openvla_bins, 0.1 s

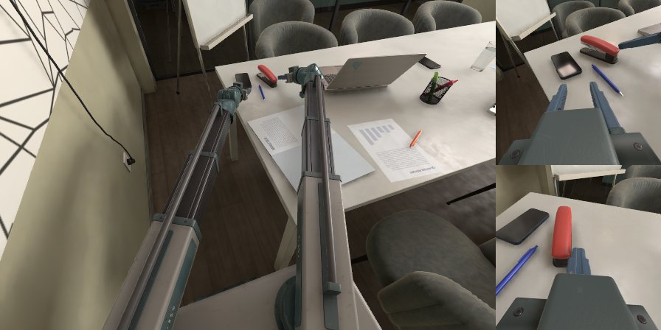R 161 -429 1096, -41 -30 86, 89 -35 30, 0. L -18 -336 995, 21 -44 88, 97 18 -14, 40. Camera 1365, 0 -64 -77

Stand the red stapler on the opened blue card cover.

123 120 124 136 130 136 127 128 128 128 128 128 128 127
